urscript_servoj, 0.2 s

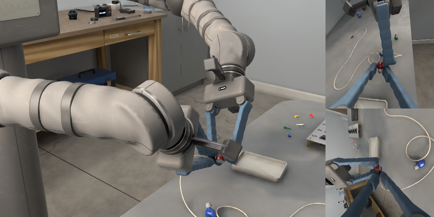R joints 63 8 -44 38 -117 97 149, 681 8 898, -7 78 -62, 24 -59 -77, 3. L joints 76 30 -92 70 -76 40 -88, 705 37 891, 32 -69 -65, -91 -2 -42, 16. Camera 973 -525 1251, -55 74 -39, 80 59 0
servoj([1.1009, 0.1402, -0.7638, 0.6663, -2.0465, 1.6846, 2.6076]) # right
rq_move(249) # right
servoj([1.3239, 0.5260, -1.6141, 1.2236, -1.3247, 0.7006, -1.5417]) # left
rq_move(221) # left

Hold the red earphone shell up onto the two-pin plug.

servoj([1.0813, 0.1570, -0.7598, 0.7069, -2.0463, 1.6787, 2.6242]) # right
rq_move(255) # right
servoj([1.3222, 0.5255, -1.6150, 1.2280, -1.3235, 0.7045, -1.5469]) # left
rq_move(255) # left
